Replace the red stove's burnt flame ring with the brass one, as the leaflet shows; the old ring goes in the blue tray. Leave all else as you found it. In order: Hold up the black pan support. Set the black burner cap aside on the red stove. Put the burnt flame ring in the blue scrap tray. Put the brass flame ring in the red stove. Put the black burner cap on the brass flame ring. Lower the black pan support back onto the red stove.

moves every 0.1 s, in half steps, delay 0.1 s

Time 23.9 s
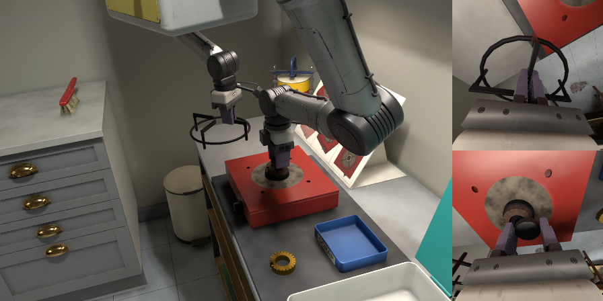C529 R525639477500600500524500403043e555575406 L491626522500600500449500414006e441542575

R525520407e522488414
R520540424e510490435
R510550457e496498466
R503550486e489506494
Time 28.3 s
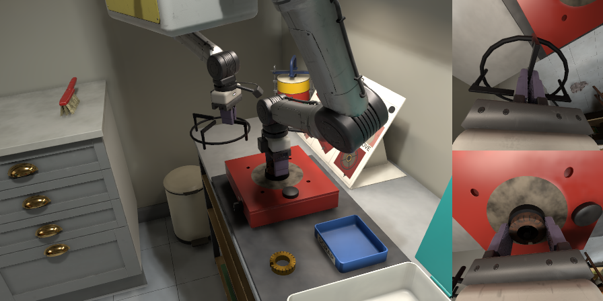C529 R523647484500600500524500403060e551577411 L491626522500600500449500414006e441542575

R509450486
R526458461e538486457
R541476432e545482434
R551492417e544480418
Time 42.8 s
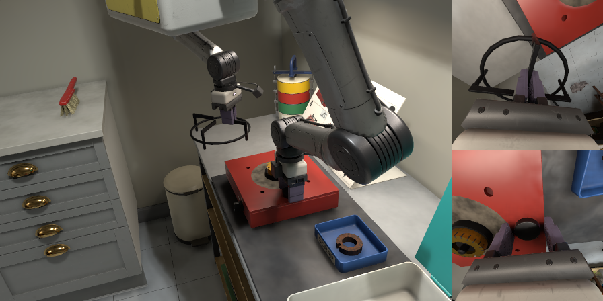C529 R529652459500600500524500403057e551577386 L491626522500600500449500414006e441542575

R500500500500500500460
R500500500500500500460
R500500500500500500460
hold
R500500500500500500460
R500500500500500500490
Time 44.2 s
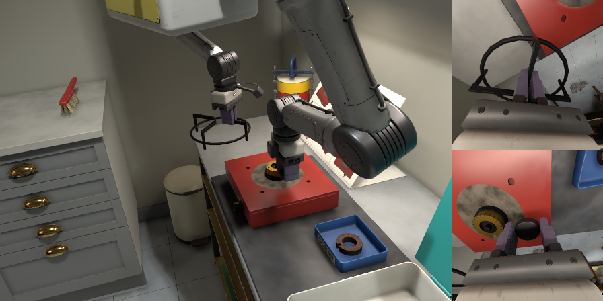C529 R528640467500600500524500403043e553576389 L491626521500600500449500414006e441542575

R477498588e479506584
R485500563e487502563
R491500540
R495500518
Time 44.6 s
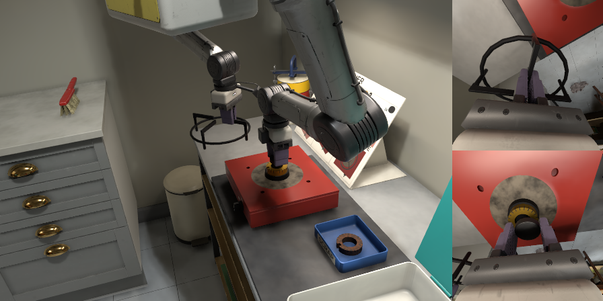C529 R524639483500600500524500403043e549578406 L491626522500600500449500414006e441542575

hold
hold
R500506500
R500514500
R500520500
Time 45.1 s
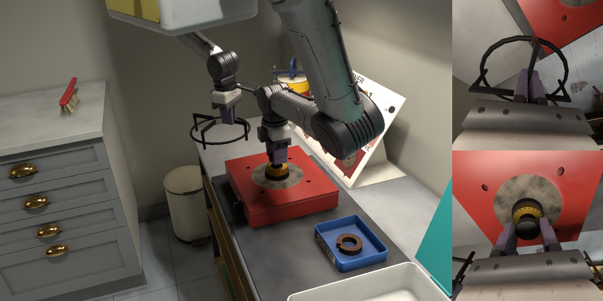C529 R523640484500600500524500403043e548578408 L491626522500600500449500414006e441542575

R500520500
R499516502
R499512502
R500508500
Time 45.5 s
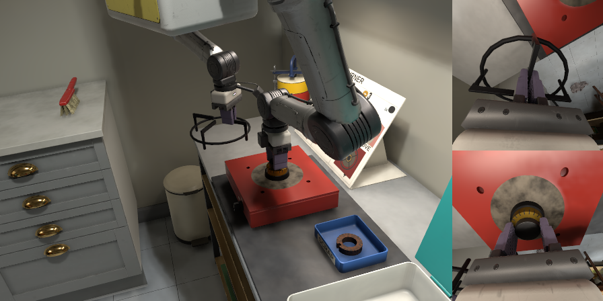C529 R523644484500600500524500403043e547579408 L491626522500600500449500414006e441542575

hold
hold
R500500500
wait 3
R500500500500500500514
hold
hold
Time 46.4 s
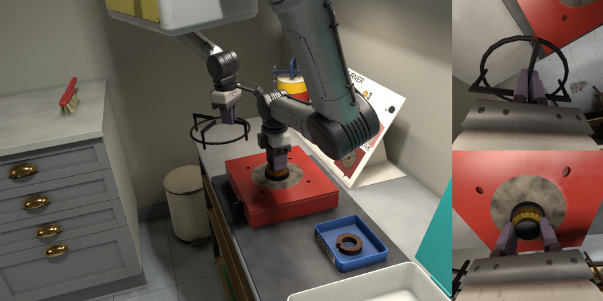C529 R523645484500600500524500403043e546579409 L491626522500600500449500414006e441542575

hold
hold
hold
R500496500
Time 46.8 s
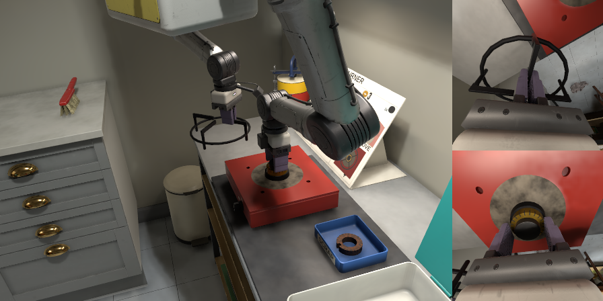C529 R523645484500600500524500403057e546579408 L491626522500600500449500414006e441542575

R500484500
R501466496 L503498497
R498442489 L510498491
R491432467 L524496477
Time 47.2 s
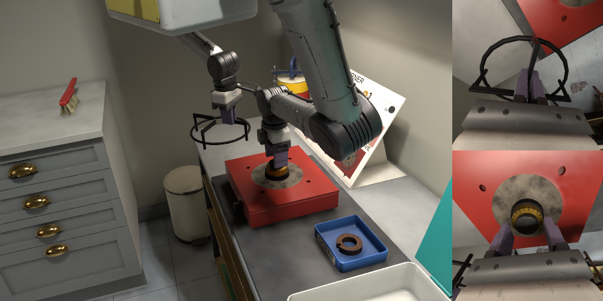C529 R523640484500600500524500403057e547579408 L492626521500600500449500414006e441542575

R482448435 L539496459
R475468407e511496421 L554496442
R472482393e508494411 L565496431
R470488392e503490407 L570494428
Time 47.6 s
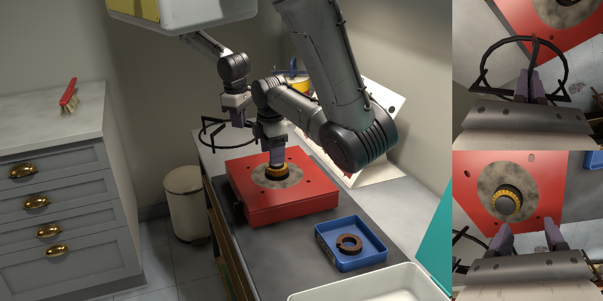C529 R519629469500600500524500403057e550578396 L500625512500600500449500414006e449548571

R470490394e499488408 L571494426
R468490394e499482408 L572494425
R470490392e498478409 L572494425
R473490398e497474413 L571496426
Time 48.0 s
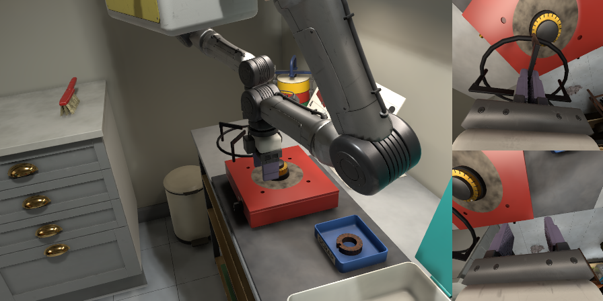C529 R512627447500600500524500403057e550575377 L515625496500600500449500414006e466558561

R472490404e496470419 L570504428
R477490419e498472433 L563516436
R483494442 L546534453
R491498469 L525544473
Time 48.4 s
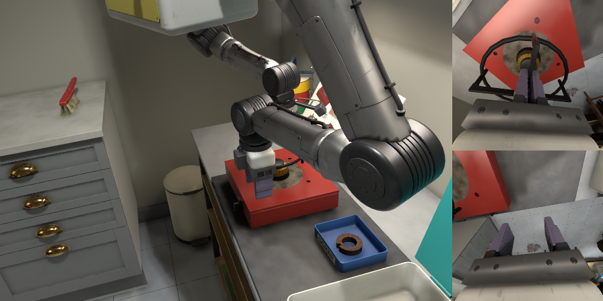C529 R507625428500600500524500403057e549569360 L529627482500600500449500414006e481563548

R493500489 L508540490
L503526499
hold
hold
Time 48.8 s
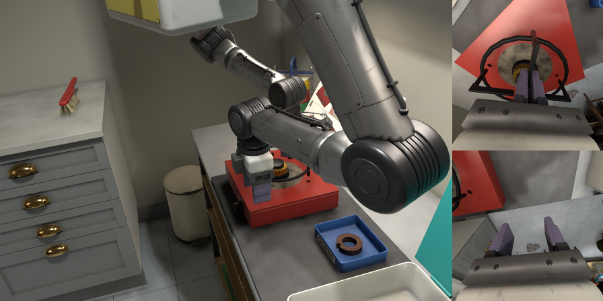C529 R506625425500600500524500403057e549568356 L531635479500600500449500414006e483567542

hold
hold
L500508500
L498516499
L497522501
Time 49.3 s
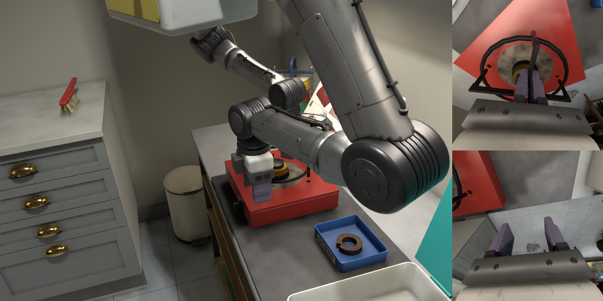C529 R506625425500600500524500403057e549568356 L531636479500600500449500414006e483567541

L497520501
L500518500
L501514498
L500508500
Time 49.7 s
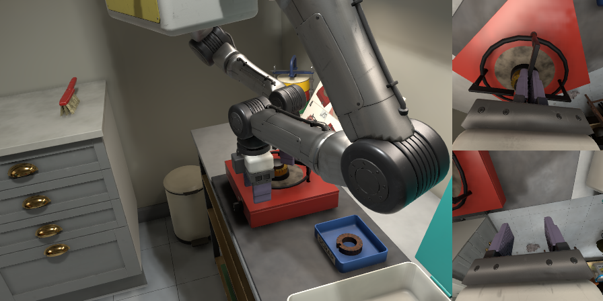C529 R506625425500600500524500403057e548568356 L531641479500600500449500414006e482568540

hold
hold
L500498500
hold
hold
hold
L500500500500500500526
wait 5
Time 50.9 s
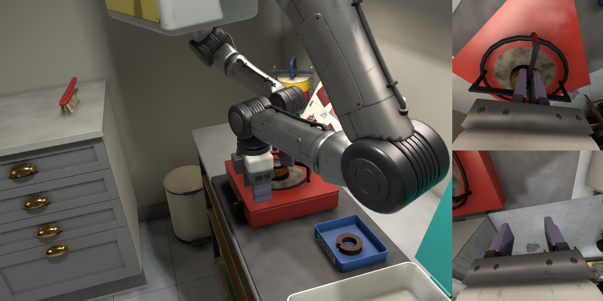C529 R506625425500600500524500403057e548568356 L531641479500600500449500414014e482568539

hold
hold
L500496500
L500486500
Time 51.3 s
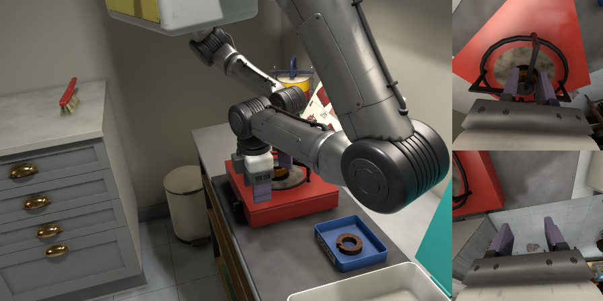C529 R506625425500600500524500403057e548568356 L531641479500600500449500414032e482568539

L499470502
L497446503
L492424505
L482410513
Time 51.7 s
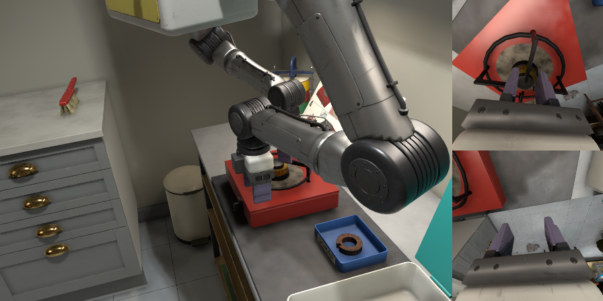C529 R506625425500600500524500403057e549568356 L531635479500600500449500414032e482567542

L471410519
L466416521e487474544
L469432518e491476535
L479452511
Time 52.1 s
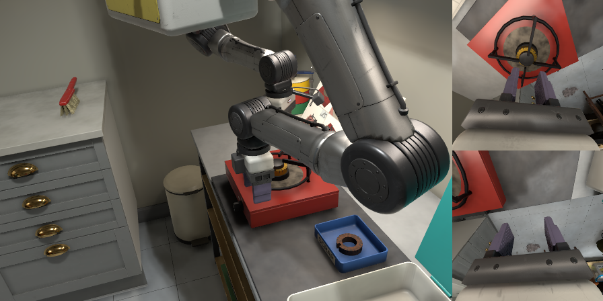C529 R506625425500600500524500403057e549568356 L525616483500600500449500414032e480562550

L487472506
hold
L499498502
hold
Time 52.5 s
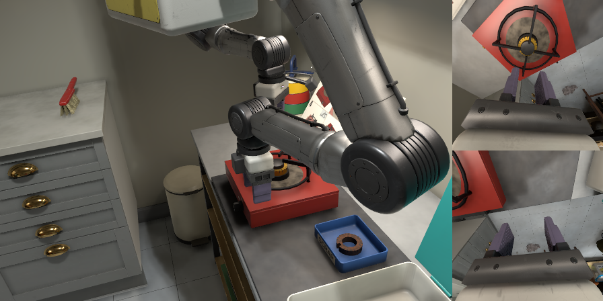C529 R506625425500600500524500403057e549568356 L522609485500600500449500414032e479560554

hold
hold
hold
hold
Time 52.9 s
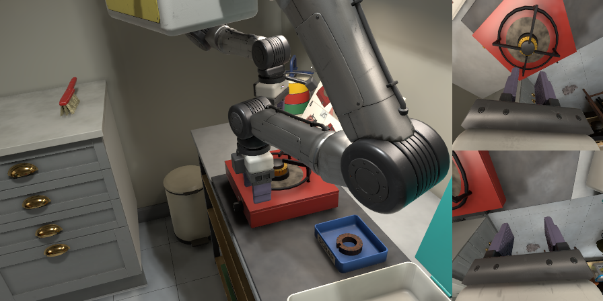C529 R506625425500600500524500403057e548568356 L522610485500600500449500414032e479560554

hold
hold
hold
hold
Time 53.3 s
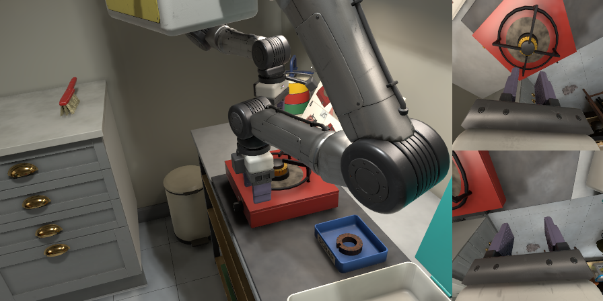C529 R506625425500600500524500403057e548568356 L522610485500600500449500414032e479560554

done
